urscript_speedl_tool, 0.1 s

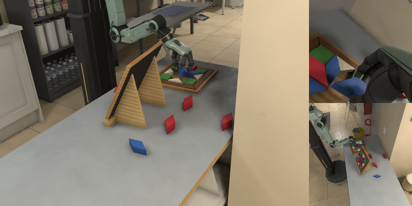R 109 670 1546, 1 100 1, 88 0 -48, 36, tips 19 28 148, 31 82 150, 8 83 150, -14 51 67. Base. Camera 755, -3 49 87, 100 5 0

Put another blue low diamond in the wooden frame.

speedl(in_tool([0.000, -0.009, 0.028, 0.00, 0.00, 0.00]), a=5)
rq_move(207)
set_thumb([0.000, 0.000, 0.000])
set_index([0.000, 0.000, 0.000])
set_middle([0.000, 0.000, 0.000])
set_ring([0.000, 0.000, 0.000])
set_base([0.000, 0.000, 0.00])
